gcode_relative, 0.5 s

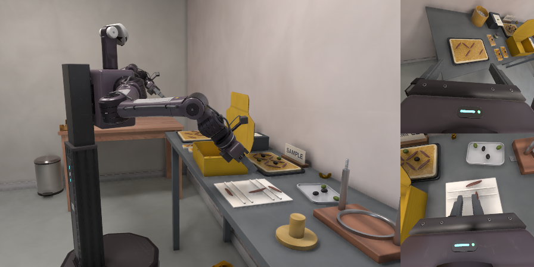R 241 -774 85, 64 -25 -72, -37 -93 -1, 21. L 469 225 233, 42 -66 -62, -65 -70 31, 110. Base. Camera -441 -1415 394, 58 79 -21, 81 -59 1

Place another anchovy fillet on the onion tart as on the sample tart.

T1 G91 G1 X-8.4 Y-24.6 Z-21.1 A0.0 B0.4 C-3.6 S21.1
